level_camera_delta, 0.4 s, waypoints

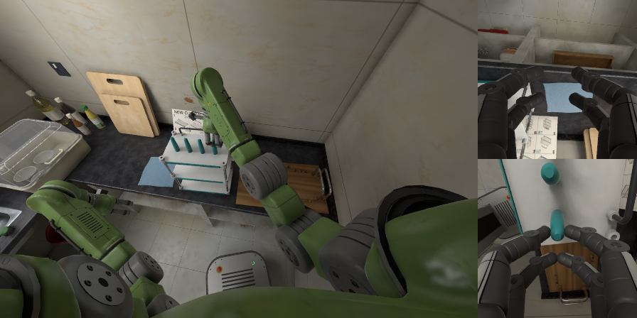R -91 504 447, 1 100 0, 19 -1 98, 14, tips 18 -14 147, 18 16 147, -18 6 145, -18 -8 144. L -484 653 219, 2 97 23, -99 0 11, 32, tips 18 24 146, 18 -24 147, -18 -24 146, -18 24 146. Base. Camera 900, 0 81 58, 100 0 0

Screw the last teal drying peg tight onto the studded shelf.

R497491515499396499506t500497500i500503500m500506500r500495500 L501500500500500500500t500500500i500500500m500501500r500499500 B500499500
